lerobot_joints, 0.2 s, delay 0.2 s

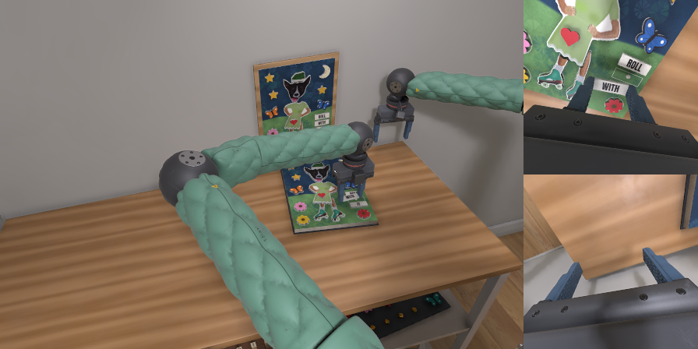R joints 96 39 -101 76 -84 84 -133, 949 -296 82, 0 0 -100, 20 98 0, 99. L joints 100 23 -106 100 97 -76 -108, 750 -38 56, 0 0 -100, -4 -100 0, 52. Torso joints 553. Base. Camera 5 417 835, 76 -19 -63, -29 -96 -7
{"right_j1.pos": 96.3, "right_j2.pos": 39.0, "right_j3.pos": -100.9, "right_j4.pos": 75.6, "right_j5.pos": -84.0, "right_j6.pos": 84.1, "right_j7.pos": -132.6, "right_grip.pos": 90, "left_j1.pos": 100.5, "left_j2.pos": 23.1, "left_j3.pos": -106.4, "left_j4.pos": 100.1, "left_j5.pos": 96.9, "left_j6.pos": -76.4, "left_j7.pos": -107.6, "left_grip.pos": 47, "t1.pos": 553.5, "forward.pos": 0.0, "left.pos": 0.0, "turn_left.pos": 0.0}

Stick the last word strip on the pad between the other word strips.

{"right_j1.pos": 96.4, "right_j2.pos": 39.0, "right_j3.pos": -100.9, "right_j4.pos": 75.7, "right_j5.pos": -84.0, "right_j6.pos": 84.1, "right_j7.pos": -132.5, "right_grip.pos": 90, "left_j1.pos": 99.1, "left_j2.pos": 20.0, "left_j3.pos": -105.7, "left_j4.pos": 97.0, "left_j5.pos": 96.5, "left_j6.pos": -76.6, "left_j7.pos": -116.3, "left_grip.pos": 44, "t1.pos": 553.6, "forward.pos": 0.0, "left.pos": 0.0, "turn_left.pos": 0.0}
